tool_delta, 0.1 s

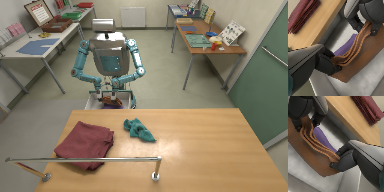R -456 1033 958, 0 96 27, -3 27 -96, 6, tips 16 33 124, 20 54 125, 3 54 124. L -311 1033 935, 7 96 27, 27 -28 92, 6, tips 16 -36 124, 21 -57 125, 4 -58 124. Base. Camera 1793, 0 72 70, 100 1 0

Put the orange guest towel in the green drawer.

R498516507506501500494t502522492i499488495m501495498 L498485506495500500494t502480492i500512495m501505498
